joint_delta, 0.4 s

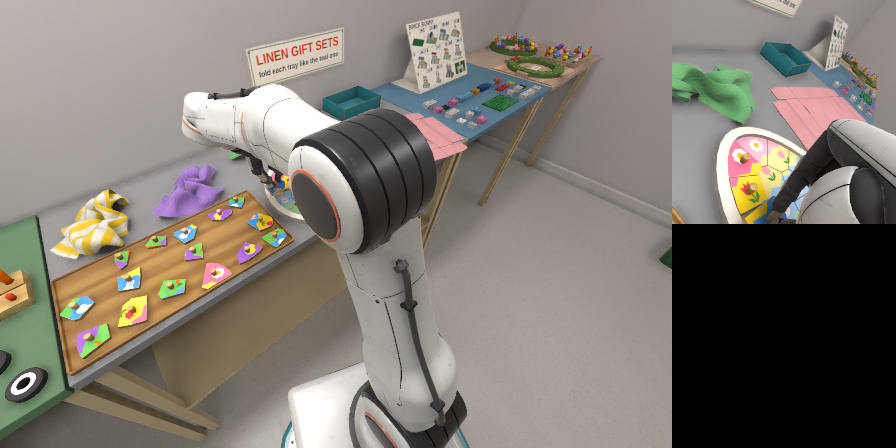R joints -22 17 93 -65 76 70, 673 99 82, 5 -4 -100, 61 -79 6, 0, tips 21 51 176, 23 80 178, 9 63 89, -14 60 79, -31 59 72. Torso joints 357. Base. Camera 17 132 583, 64 -21 -74, -31 -95 0

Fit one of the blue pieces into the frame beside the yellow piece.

R509532492481520540500t501509498i501491497m500499500r500500500l501500500 B500500500
